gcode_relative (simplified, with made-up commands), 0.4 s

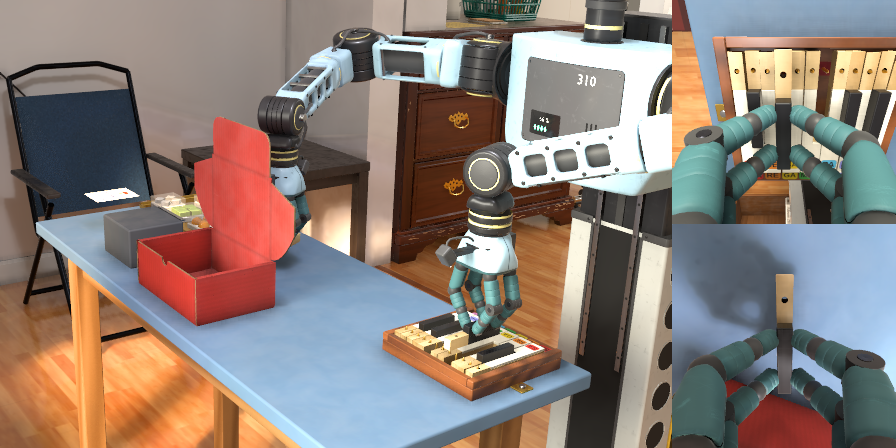R 443 -362 70, 0 0 -100, -45 89 0, 7, tips 19 -11 131, 19 12 131, -19 12 131, -19 -11 131. L 423 127 80, 0 0 -100, -2 -100 0, 7, tips 19 11 131, 19 -12 131, -19 -12 131, -19 12 130. Base. Camera 1307 938 595, -58 -76 -31, -80 60 3

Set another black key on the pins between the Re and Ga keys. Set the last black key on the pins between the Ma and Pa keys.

T1 G91 G1 X-0.7 Y20.4 Z5.2 A0.0 B0.0 C7.0 S0.0
T2 G91 G1 X0.4 Y0.6 Z-3.4 A0.2 B2.6 C0.5 S0.0
